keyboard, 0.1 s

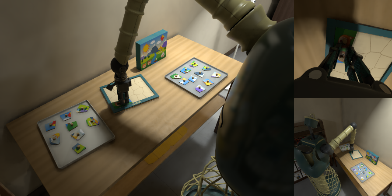R -130 823 842, 0 100 0, -37 0 93, 22. Base. Camera 859, 0 69 72, 100 0 0

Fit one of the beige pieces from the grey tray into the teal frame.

> d2 r8 w2
